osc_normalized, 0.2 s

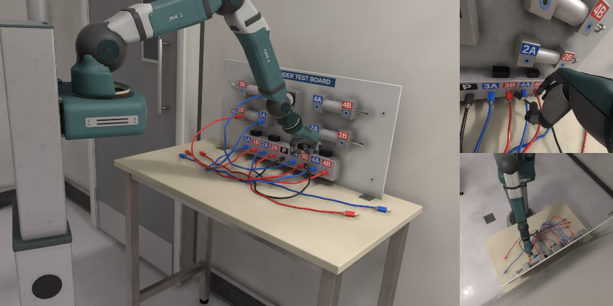R 715 84 961, 15 31 -94, 95 -32 4, 11, tips 18 29 106, 18 66 108, 6 43 74. Base. Camera -115 -1030 1396, 42 85 -31, 90 -43 5

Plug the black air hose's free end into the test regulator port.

[0.021, -0.008, -0.025, 0.093, -0.008, -0.094, 0.77, 0.000, 0.000, 0.000, 0.000, 0.000, 0.000, 0.000, 0.000, 0.000, 0.000, 0.000, 0.000]
